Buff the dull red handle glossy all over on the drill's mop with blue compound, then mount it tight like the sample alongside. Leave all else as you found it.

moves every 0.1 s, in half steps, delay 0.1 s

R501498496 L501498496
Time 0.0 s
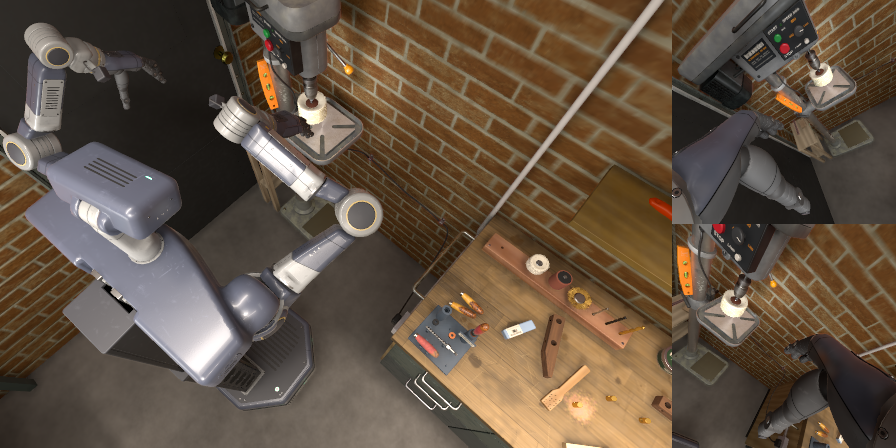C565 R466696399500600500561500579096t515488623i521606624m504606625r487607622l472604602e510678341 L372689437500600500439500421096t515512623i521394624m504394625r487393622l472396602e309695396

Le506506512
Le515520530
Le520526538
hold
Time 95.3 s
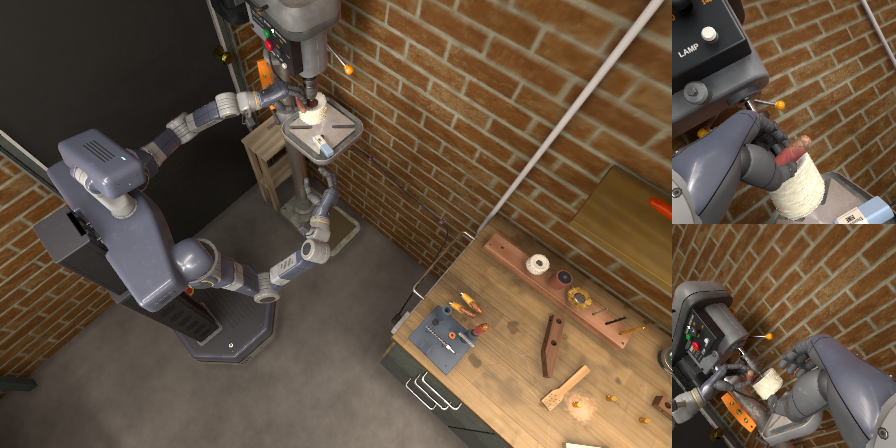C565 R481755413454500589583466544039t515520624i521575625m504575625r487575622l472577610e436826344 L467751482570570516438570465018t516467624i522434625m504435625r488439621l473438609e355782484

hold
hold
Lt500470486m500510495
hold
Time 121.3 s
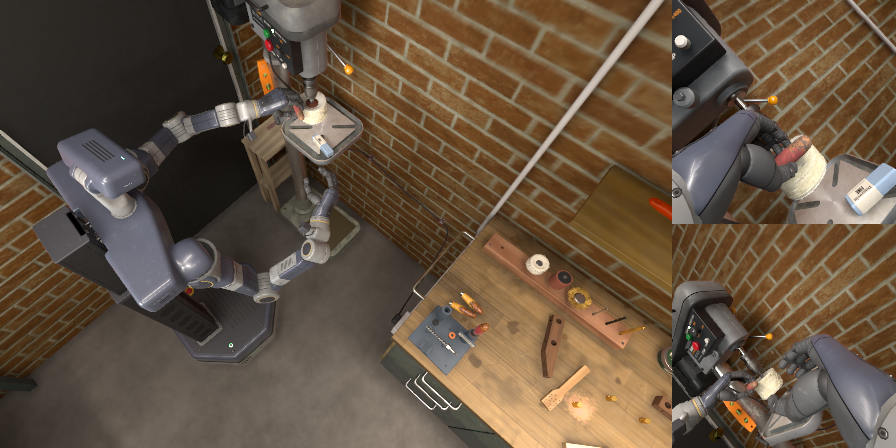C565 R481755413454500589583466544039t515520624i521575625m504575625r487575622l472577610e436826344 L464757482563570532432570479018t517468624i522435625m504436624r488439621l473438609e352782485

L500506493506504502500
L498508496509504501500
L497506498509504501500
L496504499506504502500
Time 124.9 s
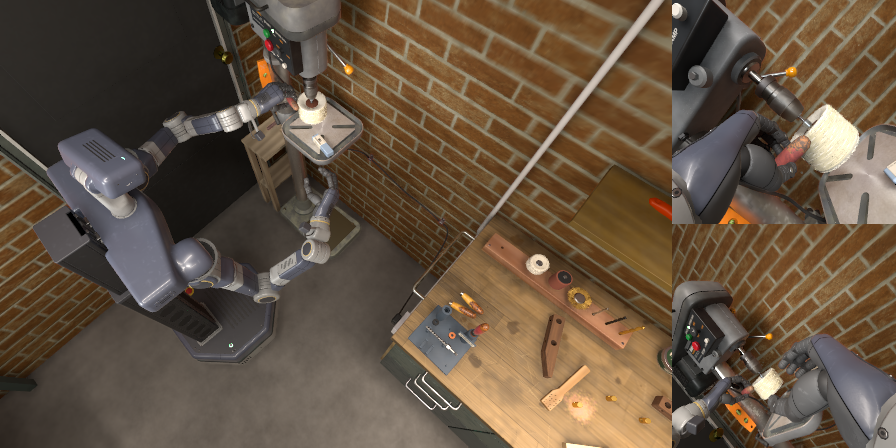C565 R481755413454500589583466543039t515520624i521575625m504575625r487575622l472577610e436826344 L457760494548569554436570468018t516468624i522435625m504435625r488440620l473439609e352782485

L486498495
hold
L496498499
hold
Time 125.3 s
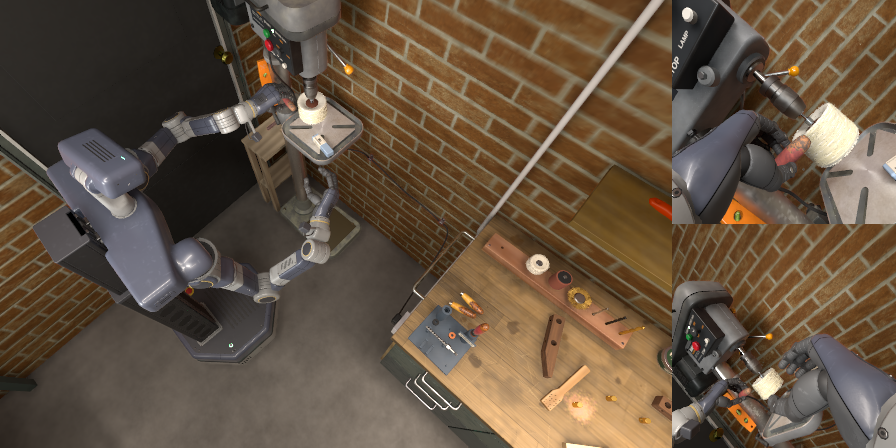C565 R481755413454500589583466543039t515520624i521575625m504575625r487575622l472577610e436826344 L454759493547569555436570467018t516468624i522435625m504435625r488440620l473439609e351782485

hold
hold
hold
hold
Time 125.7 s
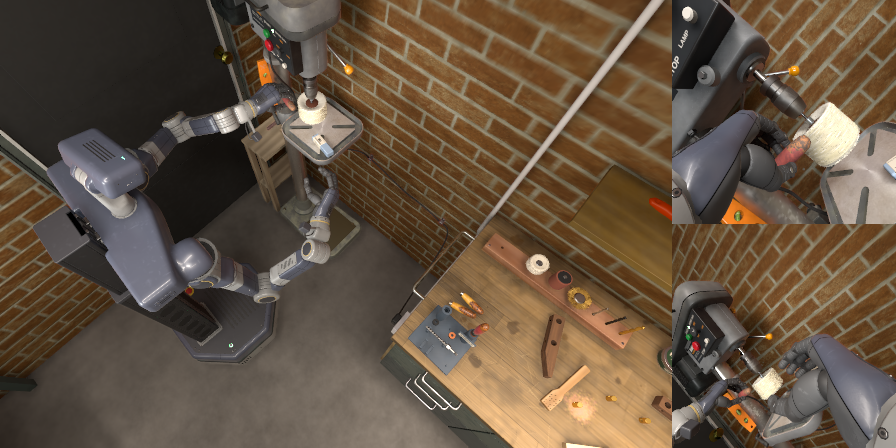C565 R481755413454500589583466544039t515520624i521575625m504575625r487575622l472577610e436826344 L454759494547569555436570467018t516468624i522435625m504435625r488440620l473439609e351782485

L488498489501500498500
L478498475502500497500
L475498456506502492500
R497498500 L480498437509502484500
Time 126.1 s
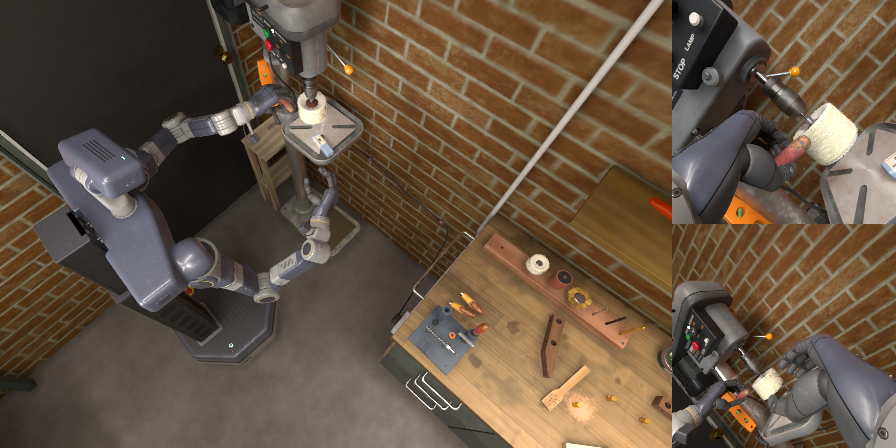C565 R481755413454500589583466544039t515520624i521575625m504575625r487575622l472577610e436826344 L452759491548568555437571467018t516468624i522435625m504435625r488440620l473439609e350783485

R495498504 L497498424512504476500e513532482
R492500511 L511498418515504472500e522534476
R481500531 L518496415517504468500e528538471
R469500551 L519498413517504468500e533538467
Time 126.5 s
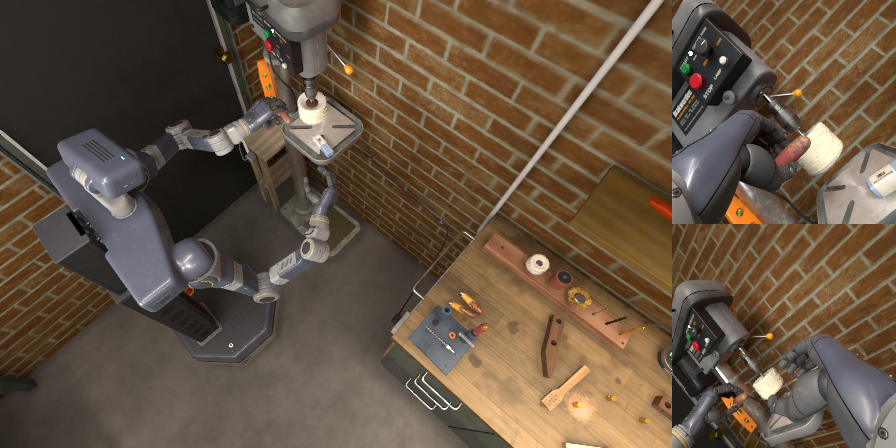C565 R481755414454500589583466543039t515520624i521575625m504575625r487575622l472577610e435826344 L452758476559554560449582476018t516468624i522435625m504435625r488440620l473439609e353790481

R458500571 L518498415517506468500e533532467
R454502580 L518496422516506467500e532526469
R459500569 L514496434514504473500e528518474
R471500548 L511498449511502481500e524510480
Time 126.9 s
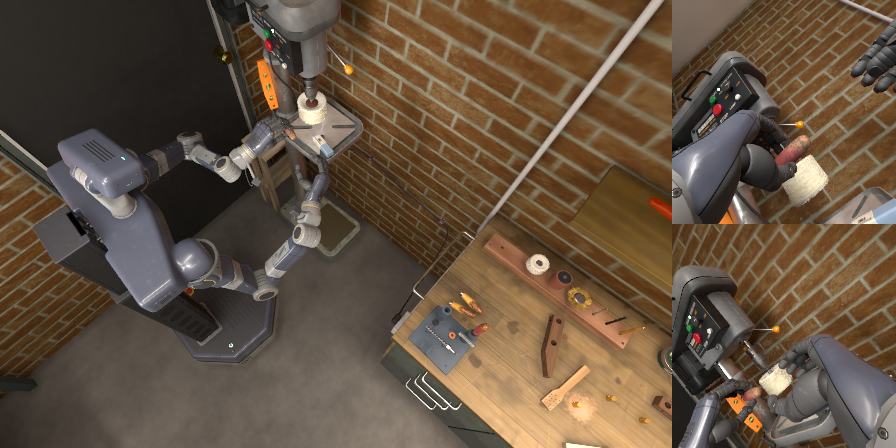C565 R473755428453500589583466544039t515520624i521575625m504575625r487575622l472577610e432827348 L457757458572531562469595489018t516468624i522435625m504435625r488440620l473439609e360797474

R483500525 L506498470506502487500
R493500507 L501498488
L497498498
hold
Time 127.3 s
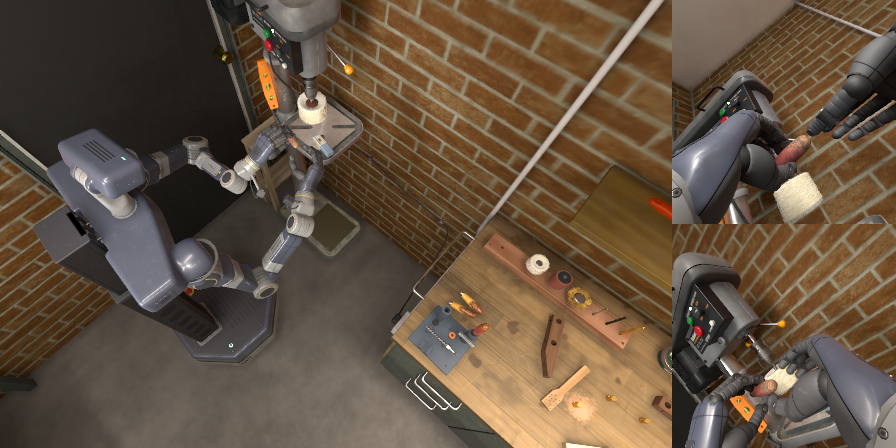C565 R469756435454500589583466544039t515520624i521575625m504574625r487575622l472577610e432827349 L460757451575520563479598494018t516468624i522435625m504435625r488440620l473439609e363799471

hold
hold
hold
hold
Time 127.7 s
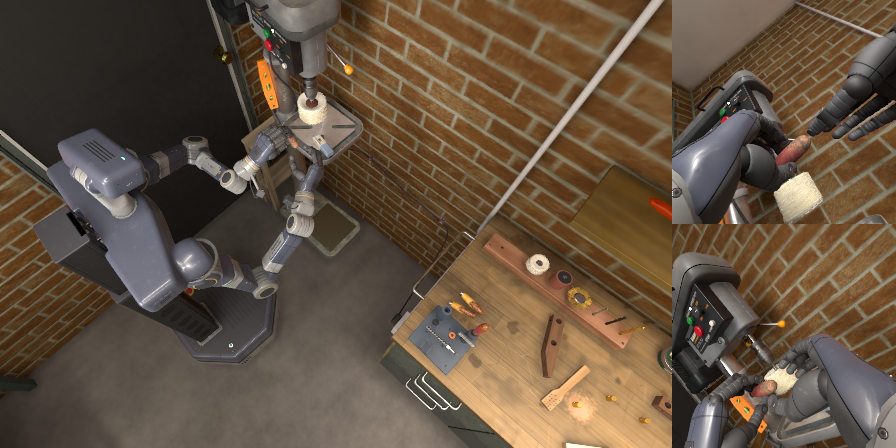C565 R469756435454500589583466544039t515520624i521575625m504574625r487575622l472577610e432827349 L459757451575520563479598494018t516468624i522435625m504435625r488440620l473439609e363799471

L497498500
hold
hold
hold
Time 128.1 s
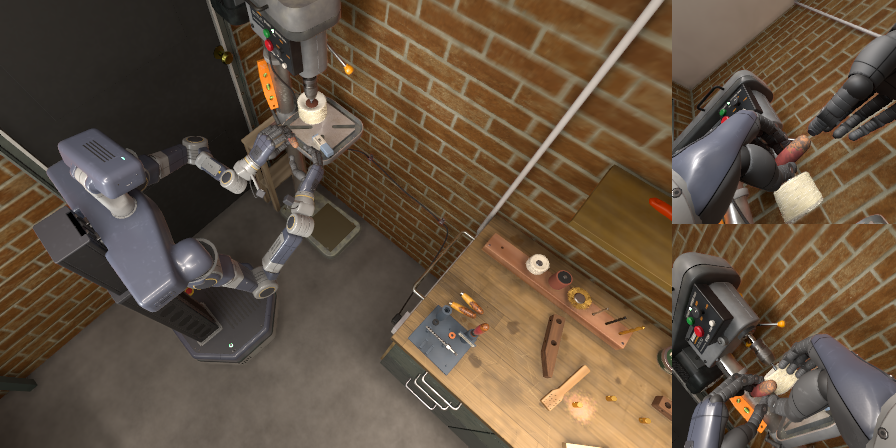C565 R469756435454500589583466544039t515520624i521575625m504574625r487575622l472577610e432827349 L459757451575520563479598494018t516468624i522435625m504435625r488440620l473439609e363799471

hold
hold
hold
hold
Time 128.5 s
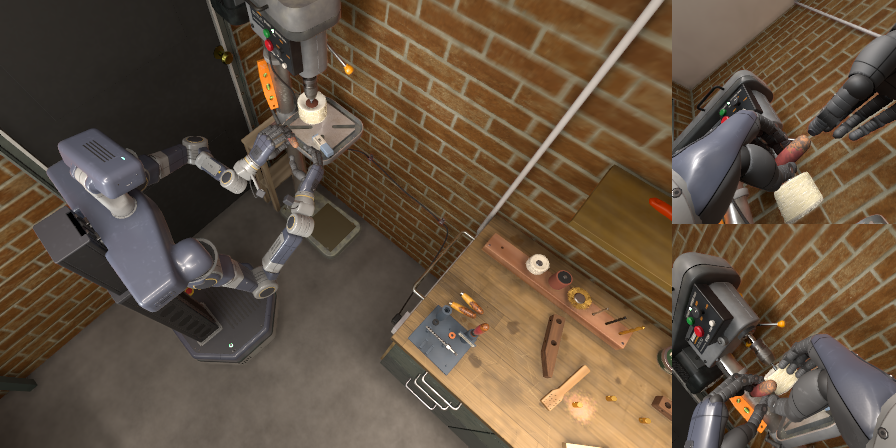C565 R469756435454500589583466544039t515520624i521575625m504574625r487575622l472577610e432827349 L459757451575520563479598494018t516468624i522435625m504435625r488440620l473439609e363799471

hold
hold
hold
hold
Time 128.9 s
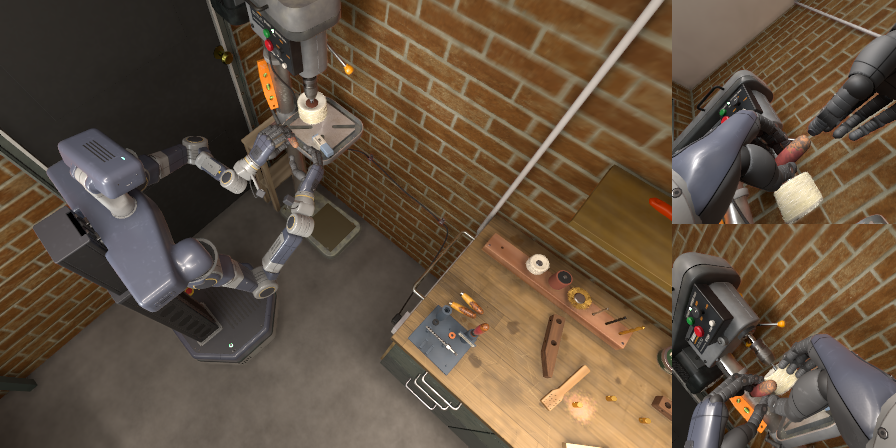C565 R469756435454500589583466544039t515520624i521575625m504574625r487575622l472577610e432827349 L459757451575520563479598494018t516468624i522435625m504435625r488440620l473439609e363799471

hold
hold
hold
hold
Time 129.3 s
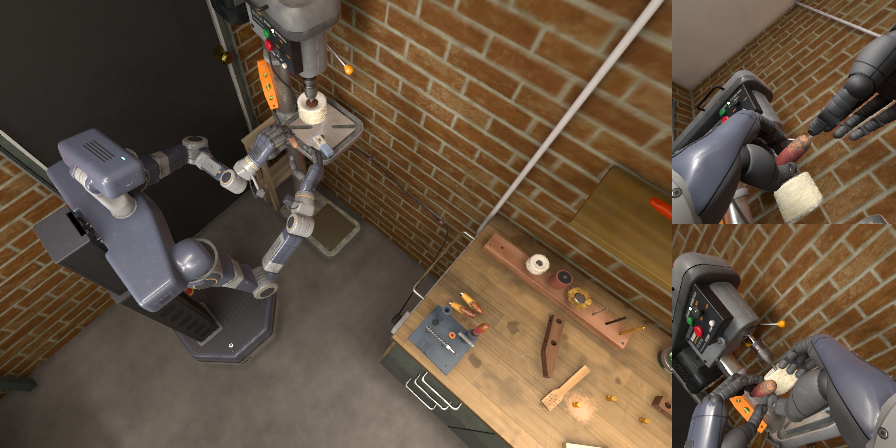C565 R469756435454500589583466544039t515520624i521575625m504574625r487575622l472577610e432827349 L459757451575520563479598494018t516468624i522435625m504435625r488440620l473439609e363799471

hold
hold
hold
R494498508
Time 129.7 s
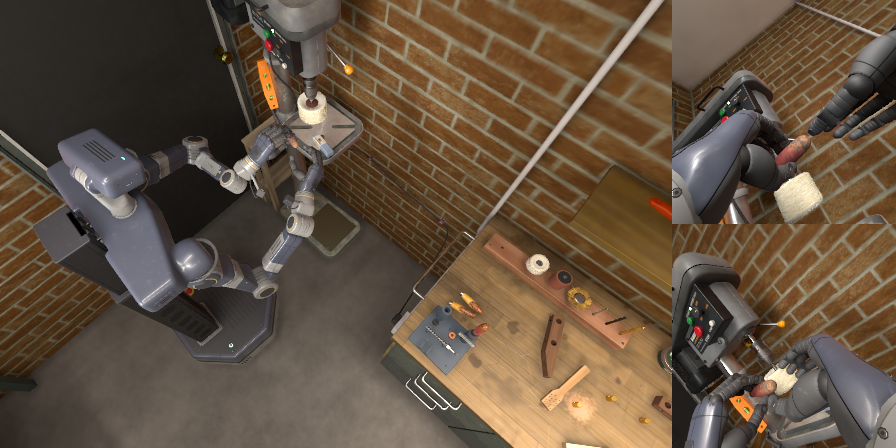C565 R469756435454500589583466544039t515520624i521575625m504574625r487575622l472577610e432827349 L459757451575520563479598494018t516468624i522435625m504435625r488440620l473439609e363799471

R491498516
R486498524498500499500
R483500532t500504500i500496500m500496500r500495500l501497500
R484500530498502499500t500505500i500495500m500495500r500494500
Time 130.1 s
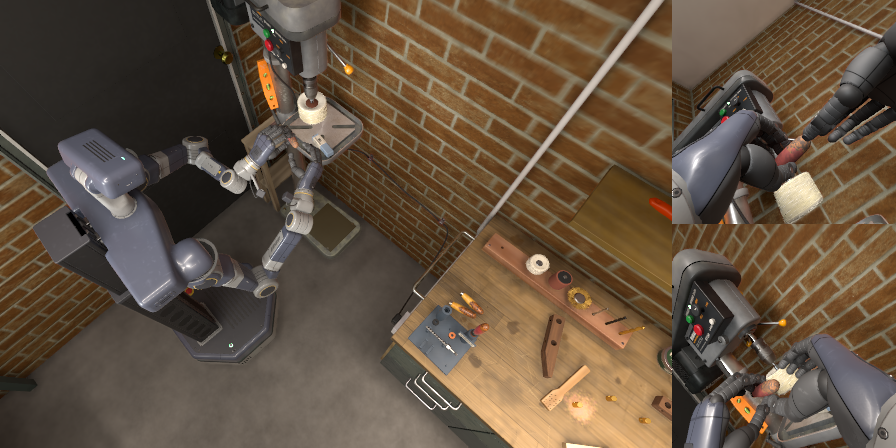C565 R467756438454500589583466544039t515520624i521575625m504574625r487575622l472577610e432827351 L459757451575520563479598494018t516468624i522435625m504435625r488440620l473439609e363799471

R486498524i500495500m500495500r500494500l500497499
R489498516t500504500i500495500m500495500r500494500l500497500
R491498509t500504500i500495500m500495500r500494500l500496500
Rt500504500i500495500m500495500r500494500l500495500
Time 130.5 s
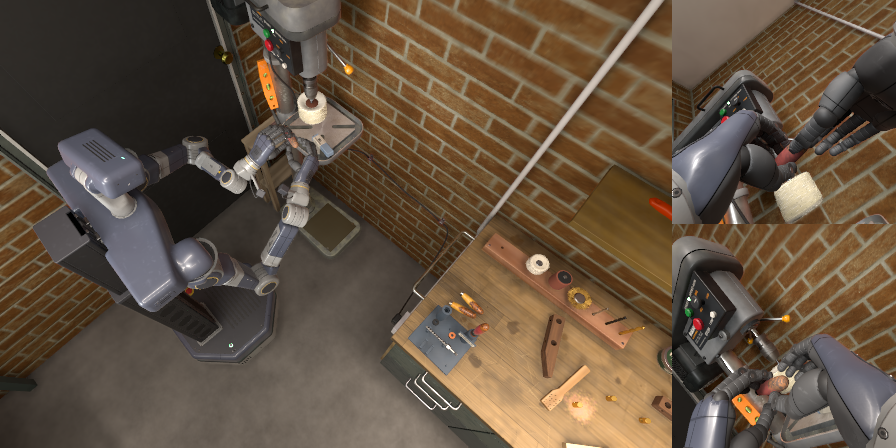C565 R465756444454501589583466543028t515525624i521569625m504568625r487568622l472573609e432827352 L459757451575520563479598494018t516468624i522435625m504435625r488440620l473439609e363799471

Rt499504500i500495500m500495500r500494500l500495500
Rt499504500i500495500m500495500r500494500l500495500
Rt500504500i500495500m500495500r500494499l500495500
Rt500502500i500499500m501500500r500494499l500495500
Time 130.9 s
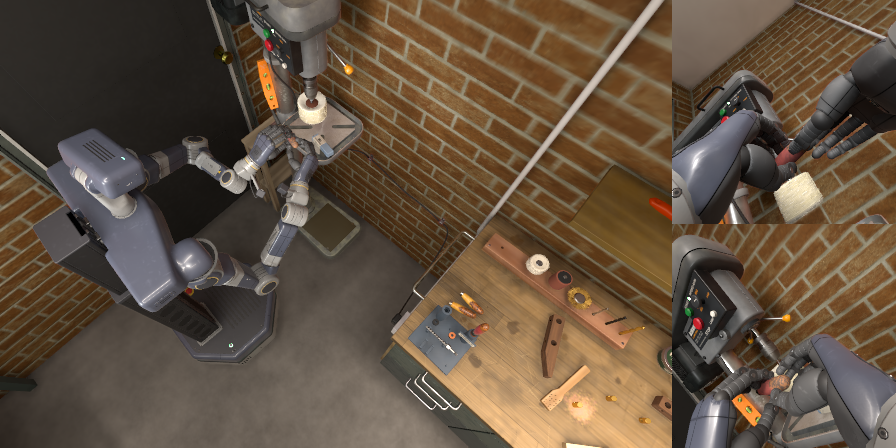C565 R464756444454501589583466543018t515530624i521563626m503563626r487560622l472567609e432827353 L459757451575520563479598494018t516468624i522435625m504435625r488440620l473439609e363799471

Rt501510497i500495498m501497498r500498500l500493500
Rt502521493i500490496m501494497
Rt502520493i500489496m500493497
Rt501517494i499490497
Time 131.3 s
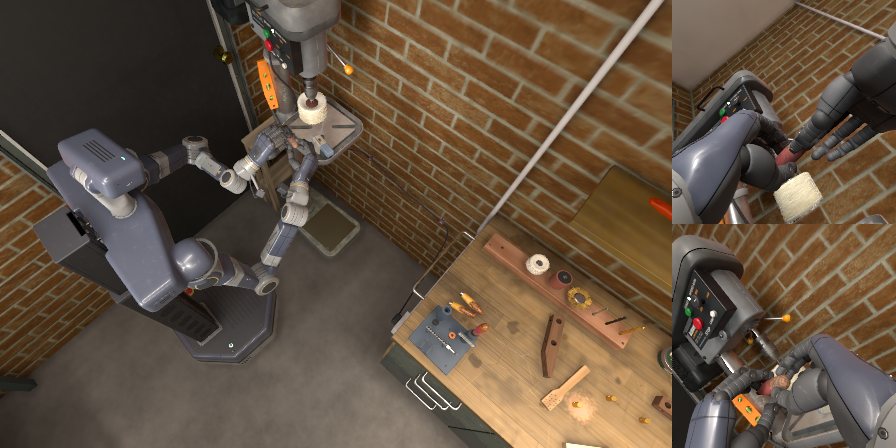C565 R464756444454501589583466543014t515532624i521561625m504562626r487556622l472559609e432827353 L459757451575520563479598494018t516468624i522435625m504435625r488440620l473439609e363799471

Rt501517494i499490497m500492497l500499500
hold
hold
hold
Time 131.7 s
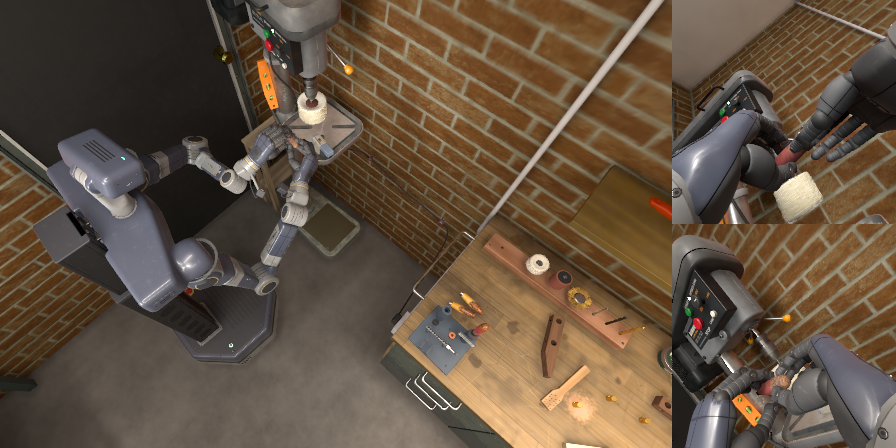C565 R464756444454501589583466543013t515533624i521561625m503562626r487556622l472558609e432827353 L459757451575520563479598494018t516468624i522435625m504435625r488440620l473439609e363799471

hold
Rt502519493i499489496m501491497 Lt502476491i499514496m500508497l500501500
Rt502521493i499488496 Lt500493498i500504499m500502499l500501500
Rt502521492i499487496m501490496r500499500l500499500 Lt500501500i500499500m500499500r500499500l500499500
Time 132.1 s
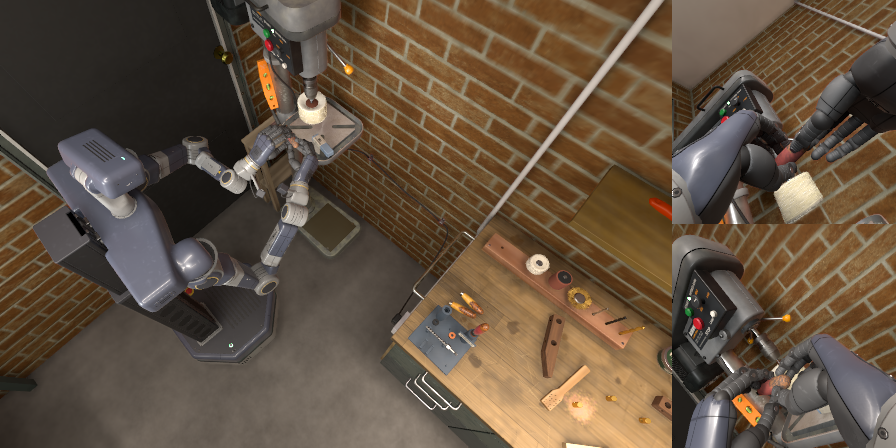C565 R464756444454501589583466543013t515533624i521561625m504562626r487556622l472558609e432827353 L459757451575520563479598494018t516468624i522435625m504435625r488440620l473439609e363799471

Lt500502500i500498500m500498500r500497500l500497500
Lt500503500i500497500m500497500r500496500l500495500
Lt500504500i500496500m500495500r500494500l500494500
Lt499510500i500493500m500493500r500490501l500488500
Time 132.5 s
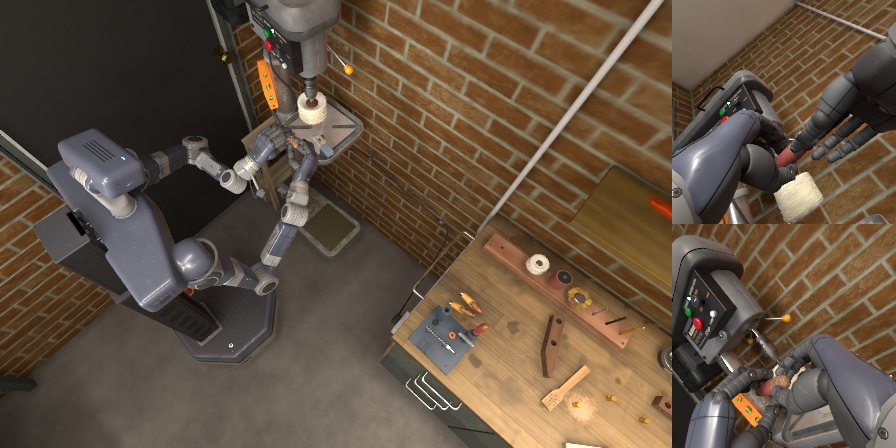C565 R464756444454501589583466543013t515533624i521560626m504562626r487555622l472557609e432827353 L459757451575520563479598494024t516471624i522432626m504433626r488438620l473436609e363799471

Li499496500m500495500r500491501
Lt500505500
Lt500501500
Lr500499500
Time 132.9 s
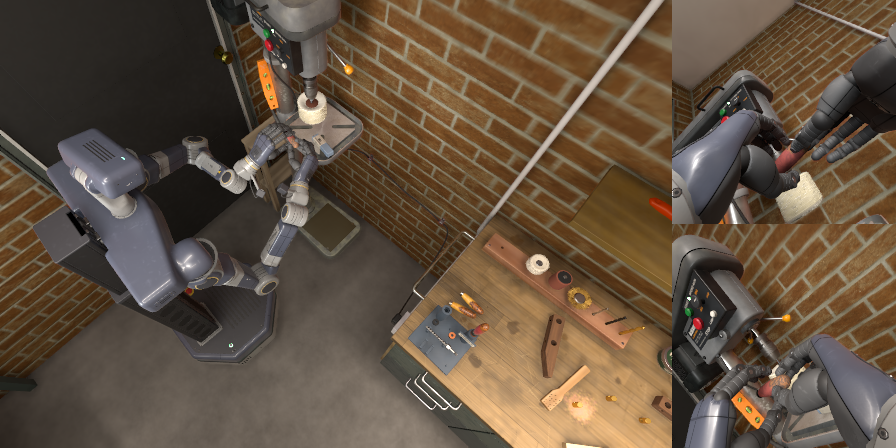C565 R464756444454501589583466543013t515533624i521560626m504562626r487555622l472557609e432827353 L459757451575520563479598494039t515480624i521426626m504427626r488428621l473425609e363799471

hold
hold
hold
R497498500502500497500 L498498499498500503500
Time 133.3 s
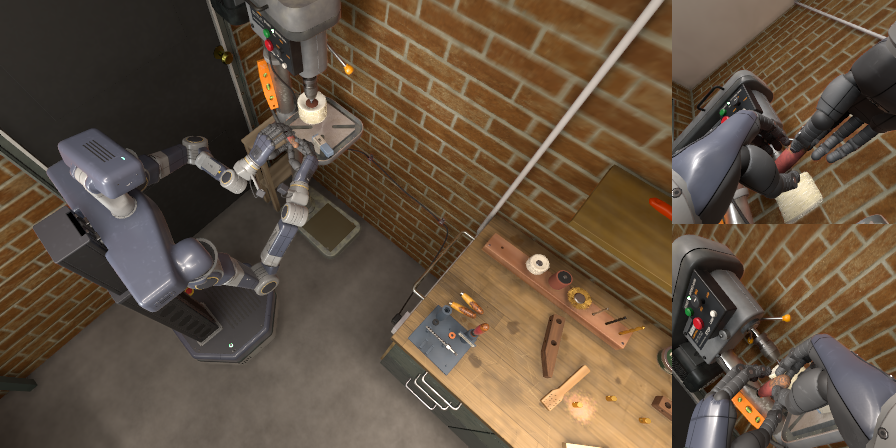C565 R464756444454501589583466543013t515533624i521560626m504562626r487555622l472557609e432827353 L459757451575520563479598494038t515480624i521427626m504426626r488427621l473424609e363799471

R497498500504500491500 L497496500492502511500
R498500499506500487500 L499494502487506518500
R500498497510500482500 L499492502484508523500
R497500498512500479500 L499492502482508526500
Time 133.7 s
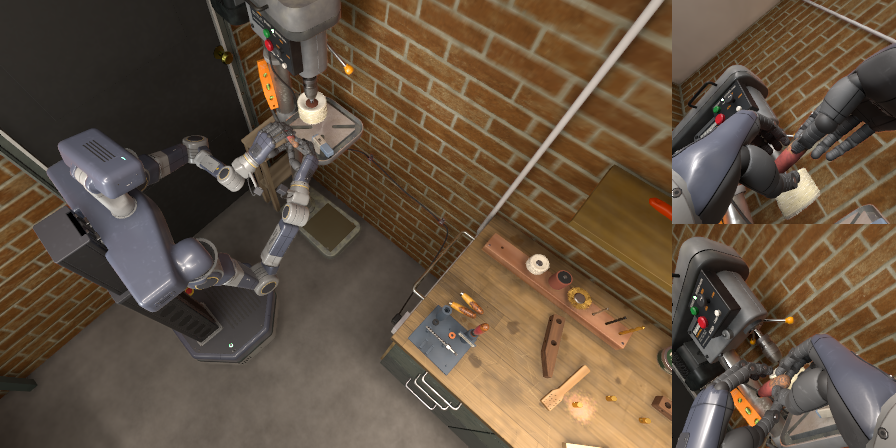C565 R464756444454501589581460542013t515533624i521560626m504562626r487555622l472557609e431827352 L460756452574529560471595489038t515480624i521427626m504426626r488427621l473424609e364798471

R497500498512500476500 L498490499478508528500
R497498498512500476500 L500492500478508528500e523464506
R498498499512500476500 L500492500478506528500e524458507
R497500500511498478500 L500494503478506528500
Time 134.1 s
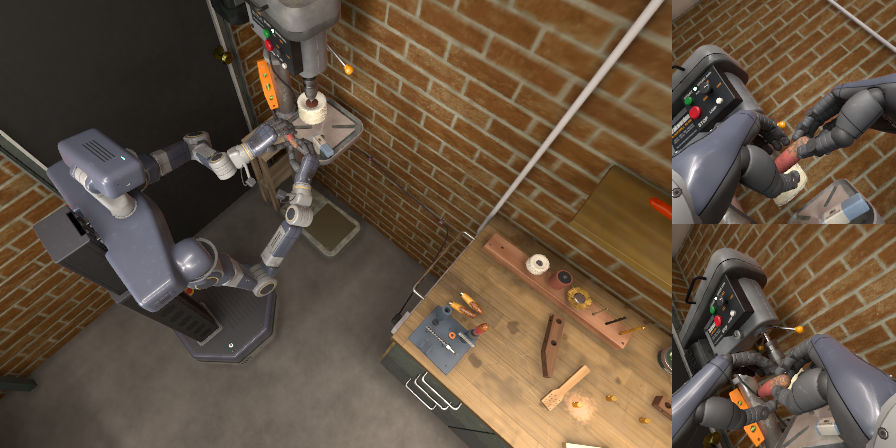C565 R464756444455501589573443538013t515534624i521560626m504562626r487555622l472557609e430828352 L460756452569553549452585477038t515480624i521427626m504426626r488427621l473424609e368792473

R497498500511500478500 L500494503478506528500
R497498498512500476500 L500494503478506528500
R497498498512500476500 L502494501475506529500
R497498498512500476500 L503496502475504529500
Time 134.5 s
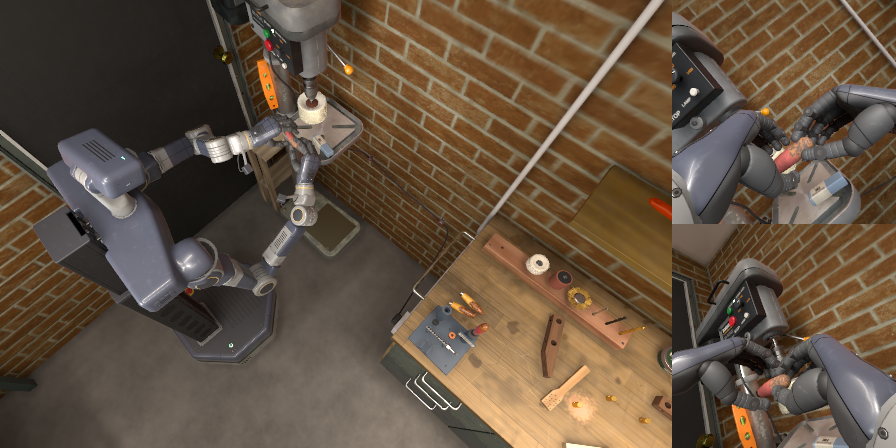C565 R464756444454501589562429533013t515534624i521560626m504562626r487555622l472557609e430828352 L460755452558574535434567467038t515480624i521427626m504426626r488427621l473424609e373784473

R497500500512500476500 L503496502479502529500
R497500500512498476500 L503496502481502531500
R496498499512498476500 L502494501483500532500
R497498498512500476500 L502496501484500530500t500495500i500506500m500506500r500504500l500504500e525450488
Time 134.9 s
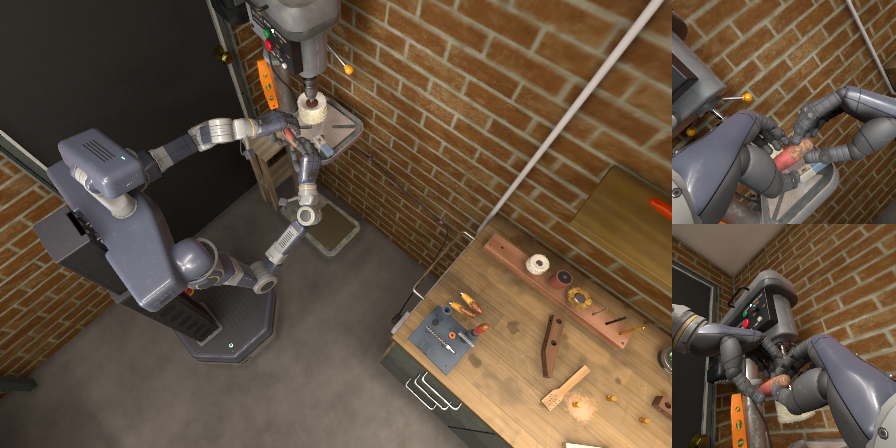C565 R464756444454501589549417526013t515534624i521560626m504562626r487555622l472557609e430827354 L460756452540590520421544459038t515480624i521427626m504426626r488427621l473424609e379776471

R498500499512500476500 L503496500485500528500
R498500499511500481500 L502496501486500527500t500495500i500506500m500506500r500504500l500504500
R497498498508500486500 L502498501491500520500t500496500i500506500m500506500r500504500l500504500
R497498498504500491500 L500498500494500513500t500496500i500506500m500506500r500504500l500505500
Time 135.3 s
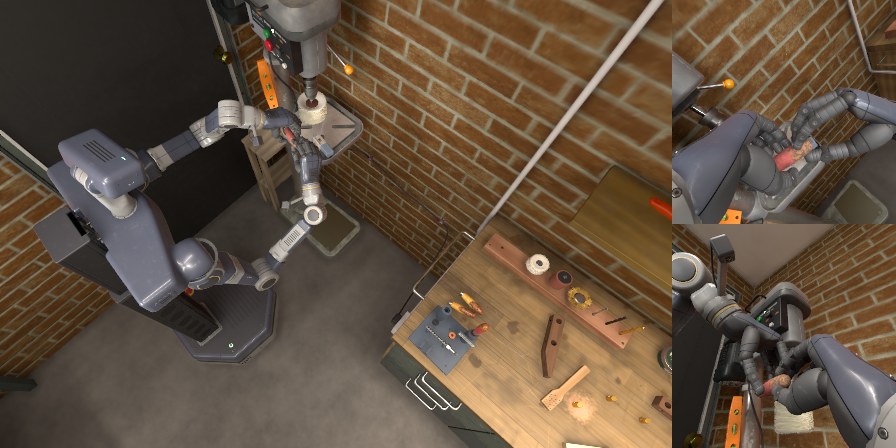C565 R464756444454501589534408518013t515534624i521560626m504562626r487555622l472557609e432826357 L461755452519598508413520455028t515475624i521432626m504432626r488431621l472428609e385767468

Lt500496500i500507500m500506500r500504500l500505500
Lt500499500i500501499m500501499r500504500l500506500
Lt501487497i500508497m500504498r500508500l500508500
Lt502475491i499514495m500507497
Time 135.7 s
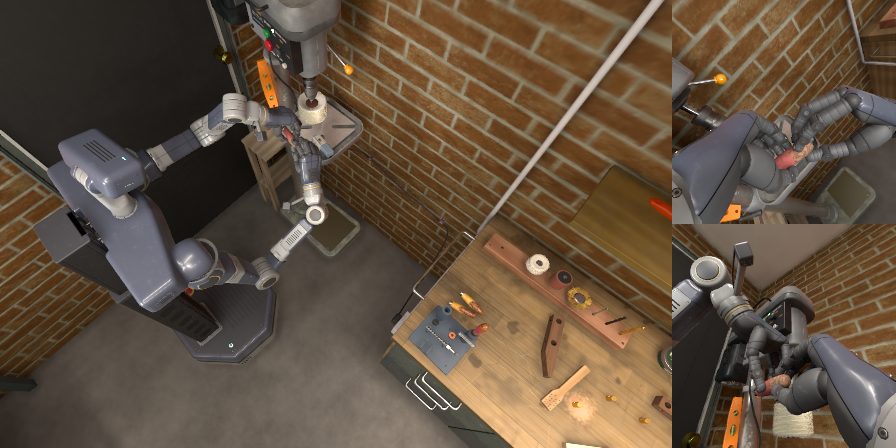C565 R464756444454501589530406517013t516534624i521561626m504562626r487555622l472557609e432826357 L461755452513599505412514454021t515473625i521437626m504437626r488436621l472435610e386764467

Rt501520493i499486495m501489495 Lt503468486i499519493m500510496
Lr500505498
R497500500 L497498500500500500500t503469487i500520493m501510496l500501500
hold
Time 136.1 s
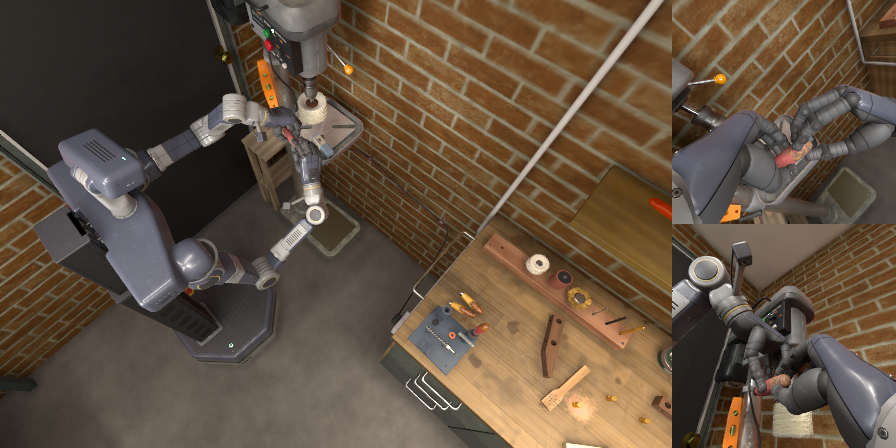C565 R464756444454501589530406517013t516534624i521561626m504562626r487555622l472557609e432826357 L461755452513599505412514454018t516470624i520437625m503437625r488439622l472441609e386765467

Lt502469487
hold
hold
hold
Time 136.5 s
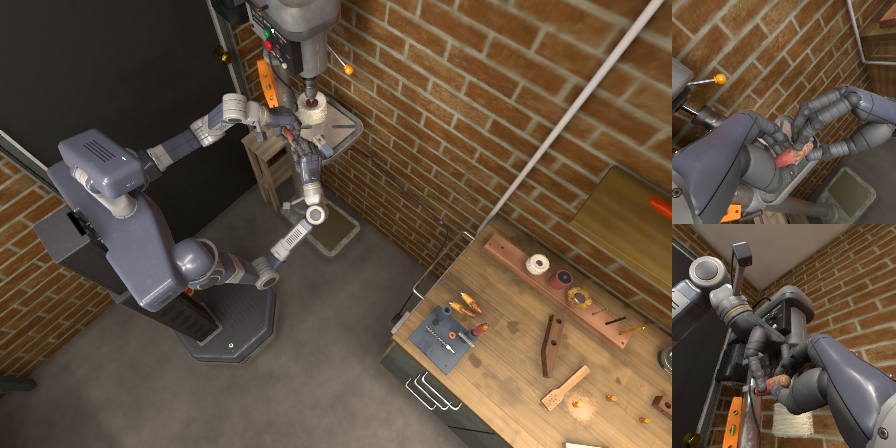C565 R464756444454501589530406517013t516533624i521560626m504562626r487555622l472557609e432826357 L461755452513599505412514454018t516470624i522438626m504438625r487440621l472441609e386765467

hold
hold
Rt500514496i499490497m500492497
Rt500504499i500497499m500498499
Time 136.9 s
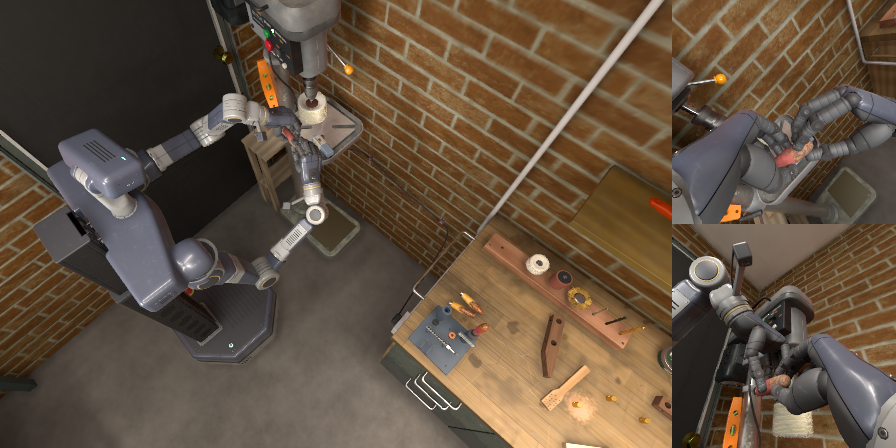C565 R464756444454501589530406517013t516533624i521560626m504562626r487555622l472557609e432826357 L461755452513599505412514454018t516470624i522438626m504438625r487440621l472441609e386765467

Rt500499500i500501500m500501500r500501500l500501500
Rt500498500i500502500m500502500r500503500l500503500
Rt500497500i500503500m500503500r500504500l500504500
Rt500496500i500505500m500504500r500506500l500506500
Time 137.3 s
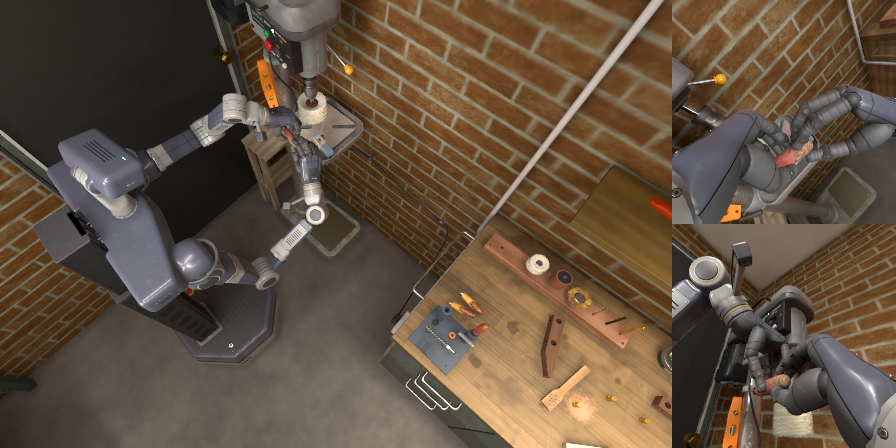C565 R464756444454501589530406517017t516531624i521563626m504564626r487556622l472558609e432826357 L461755452513599505412514454018t516470624i522438626m504438625r487440621l472441609e386765467

Rt500488500i500513499m500511499r500518500l500513500
Rt499490500m500509499
Ri500506499m500505499r500511500l500511500
Ri500501500m500501500l500507500
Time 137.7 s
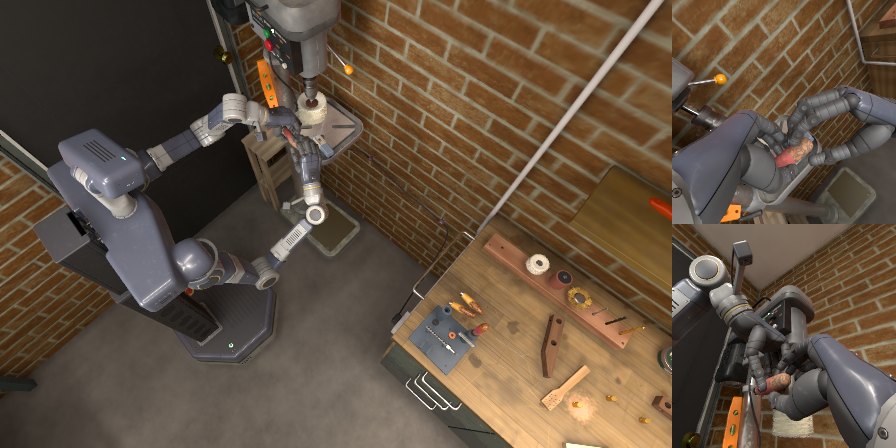C565 R464756444454501589530406517037t516522624i521574625m504574625r487572622l472570609e432826357 L461755452513599505412514454018t516470624i522438626m504438625r487440621l472441609e386765467

hold
hold
Ri500499500
hold
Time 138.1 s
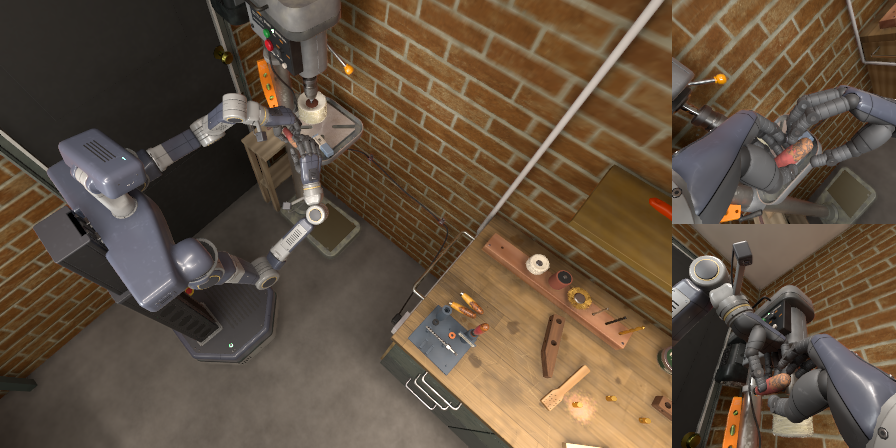C565 R464756444454501589530406517040t515519624i521575625m504575625r487575622l472577609e432826357 L461755452513599505412514454018t516470624i522438626m504438625r487440621l472441609e386765467

R499498494
R504498483
R511498471
R519498459498500506500
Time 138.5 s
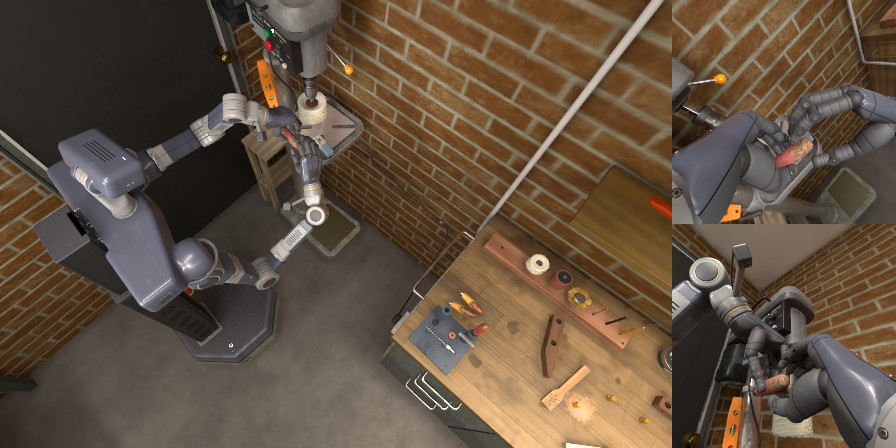C565 R465756443454501589530406517040t515519624i521574625m504575625r487575622l472577609e432826357 L461755452513599505412514454018t516470624i522438626m504438625r487440621l472441609e386765467

R521498453494500513500 L497498500
R518498457489500522500e500504473 L497496508502500494500
R516498460486500527500 L496494517502502487500
R514496463485500531500 L495492531503502478500
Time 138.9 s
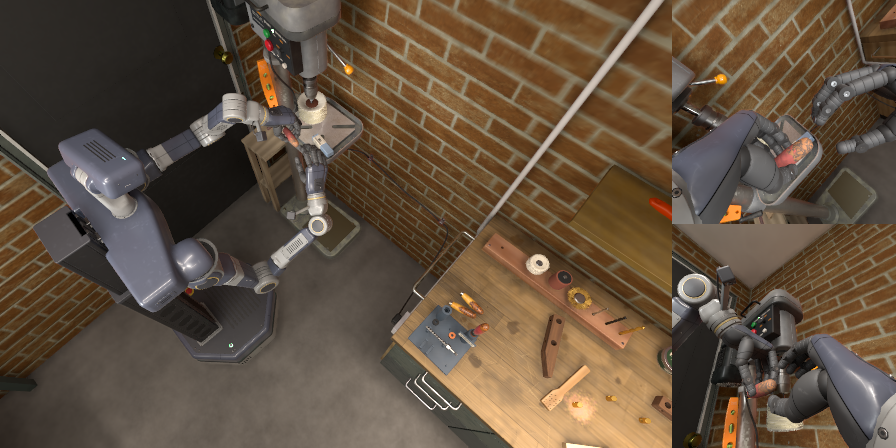C565 R470756434454501589539410521040t515519624i521574625m504575625r487575622l472577609e432827353 L461755453514599506412515454018t516470624i522438626m504438625r487440621l472441609e385765467

R514496466484500533500 L497488542506502470500
R514498466484498533500 L495486548507502466500
R515498464484498533500 L494488550508504464500t501469487i498520492m500509497r501505498
R515498464484500533500 L496488551508504464500
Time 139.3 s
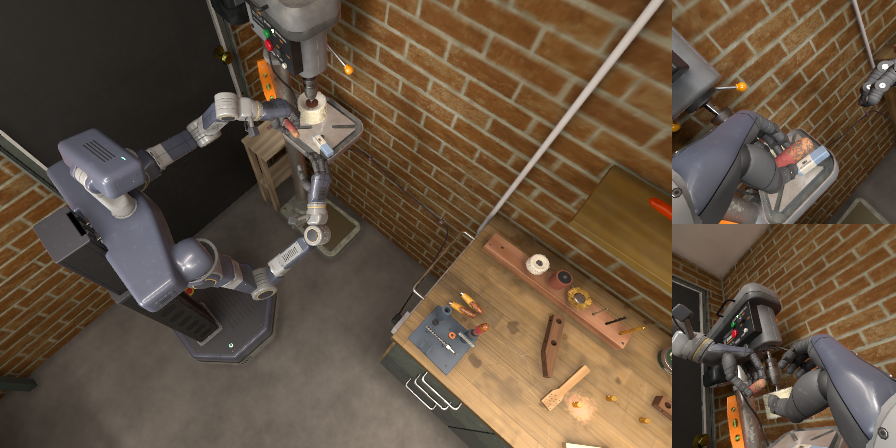C565 R474756426454500589559425531040t515519624i521574625m504575625r487575622l472577609e431828348 L461753461534593510417535457018t516470624i522438626m504438625r487440621l472441609e378773473

R515496464484500533500 L497488549508504464500
R514496463484500533500 L500490549508502464500
R514498466484500533500 L503494548507502466500
R512498469485498528500 L511498547505502472500
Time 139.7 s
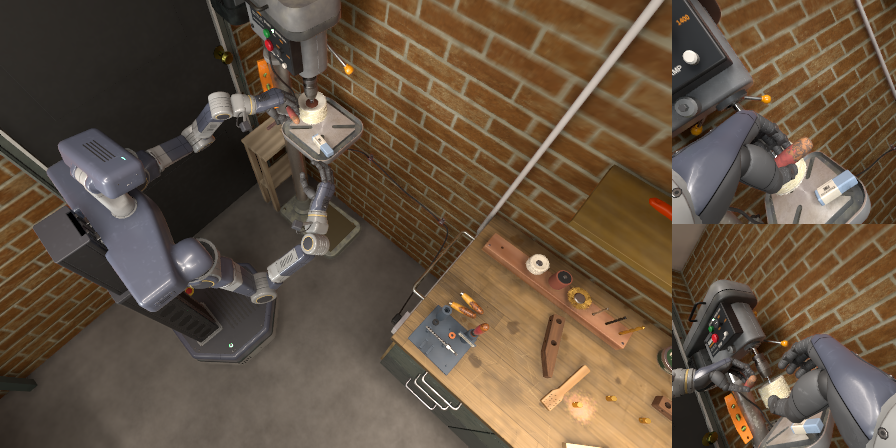C565 R477755418454500589575447539040t515519624i521574625m504575625r487575622l472577609e432828344 L462750472558580514428558462017t516470624i521438626m504438626r488440621l472441609e369786475

R511498474488498524500 L519504543504502481500e480526498
R507498483491500516500 L521508529
R501498491497500508500 L516506516501500496500
R498498496499500502500 L507502505
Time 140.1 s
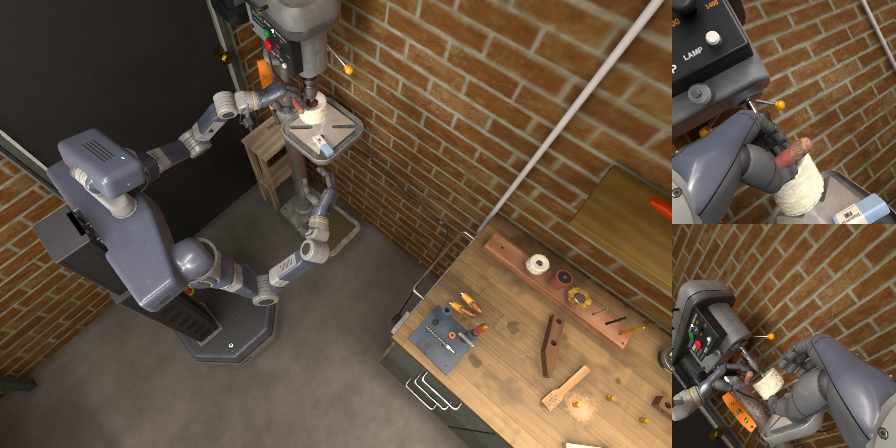C565 R480755413454500589583465543040t515519624i521574625m504575625r487575622l472577609e435826342 L466750482569571516437569465017t516470624i521438626m504438626r488440621l472441609e364792475

hold
R497498498500500500500 L497498498
hold
hold
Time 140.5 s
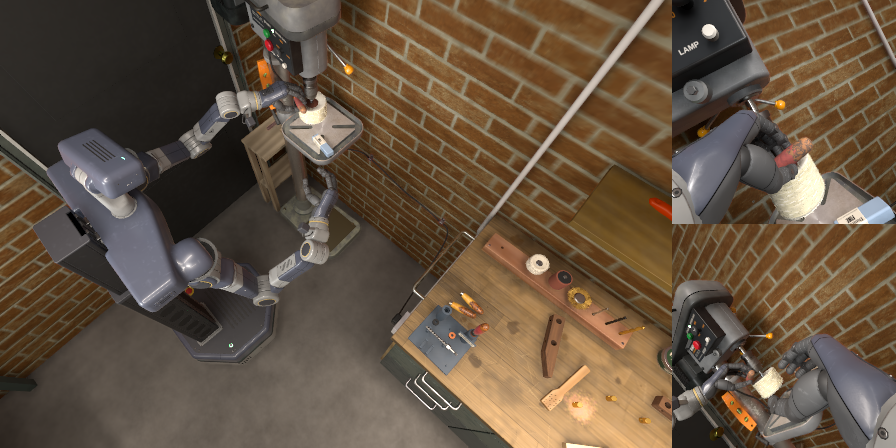C565 R480755412454500589583466544040t515519624i521574625m504575625r487575622l472577609e435826342 L467751482570570516438570465017t516470624i521438626m504438626r488440621l472441609e364793475

R497498500
Lt500469487
hold
hold
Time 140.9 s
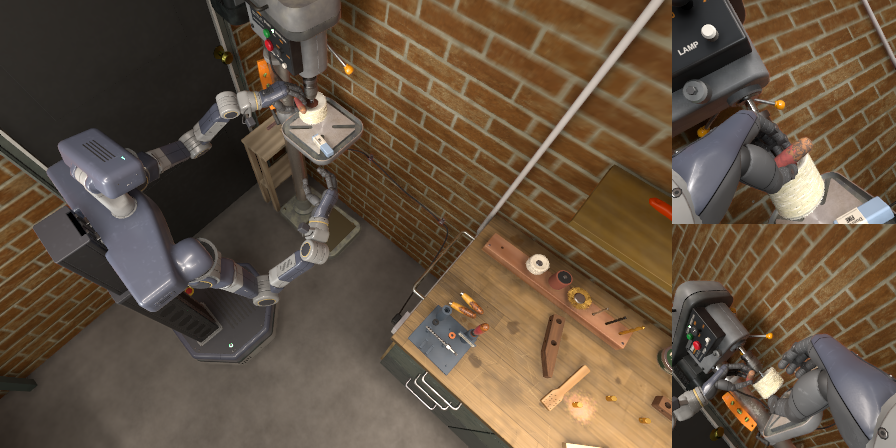C565 R480755412454500589583466544040t515519624i521574625m504575625r487575622l472577609e435826342 L467751482570570516438570465017t516470624i521438626m504438626r488440621l472441609e364793475

hold
hold
hold
hold
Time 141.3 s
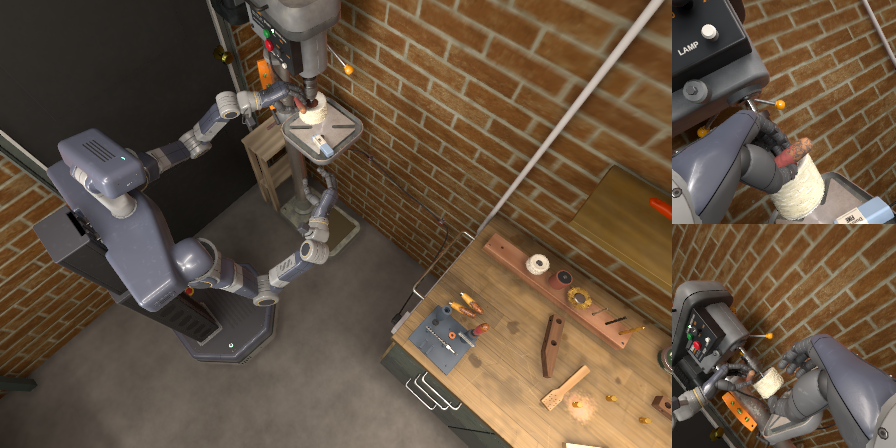C565 R480755412454500589583466544040t515519624i521574625m504575625r487575622l472577609e435826342 L467751482570570516438570465017t516470624i521438626m504438626r488440621l472441609e364793475

hold
hold
hold
hold
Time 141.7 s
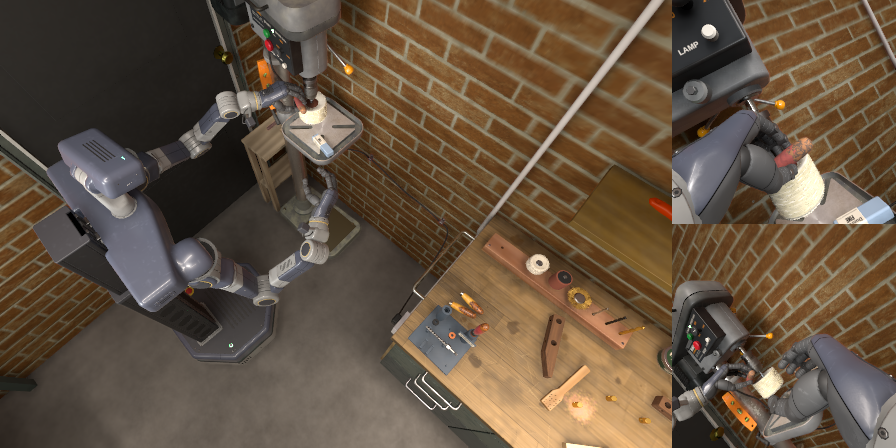C565 R480755412454500589583466544040t515519624i521574625m504575625r487575622l472577609e435826342 L467751482570570516438570465017t516470624i521438626m504438626r488440621l472441609e364793475

hold
hold
hold
hold
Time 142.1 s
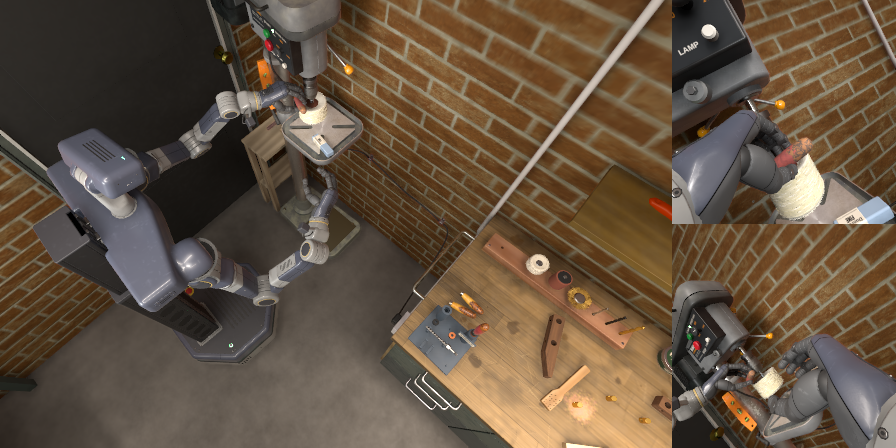C565 R480755412454500589583466544040t515519624i521574625m504575625r487575622l472577609e435826342 L467751482570570516438570465017t516470624i521438626m504438626r488440621l472441609e364793475

hold
L498506499503502502500
L498512496506502502500
L498518496506502502500
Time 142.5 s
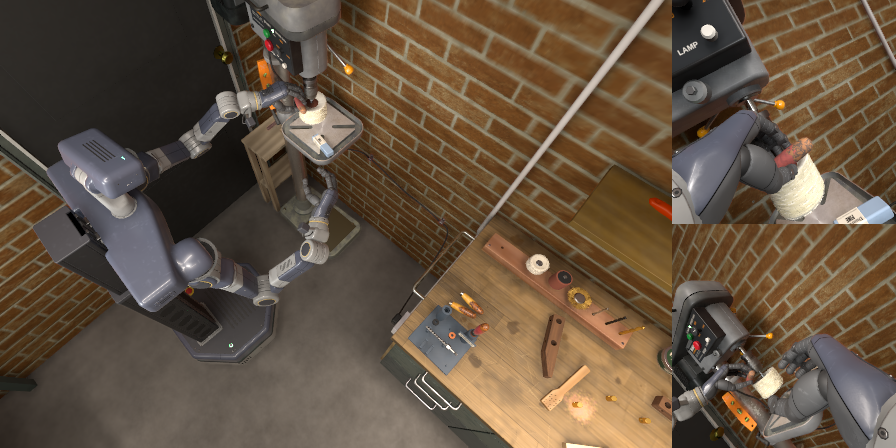C565 R480755412454500589583466544040t515519624i521574625m504575625r487575622l472577609e435826342 L467751482569570516437570466017t516470624i521438626m504438626r488440621l472441609e364793475

L498520496506502502500
L498516499
L498510503503500500500
L497506505502500501500
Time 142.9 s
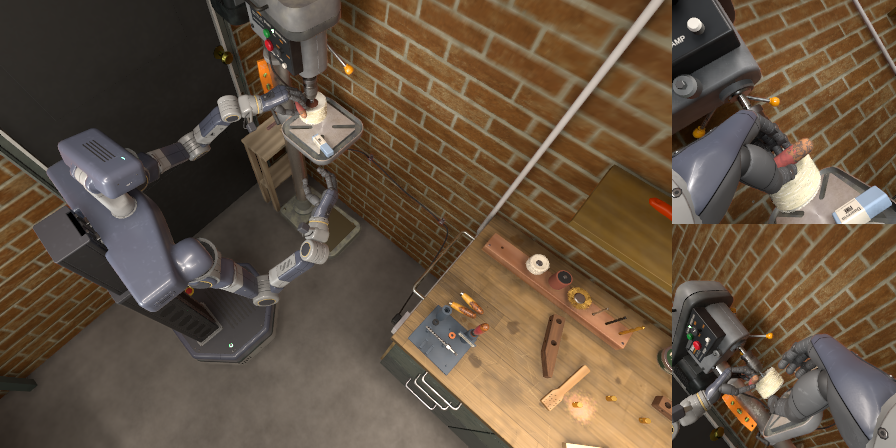C565 R480755412454500589583466544040t515519624i521574625m504575625r487575622l472577609e435826342 L467755482569570518436571469017t515470624i521438626m504438626r488439621l472441609e362795474

L495504507503500502500
L497504508503500502500
L497502508503500502500
L497502508503500502500
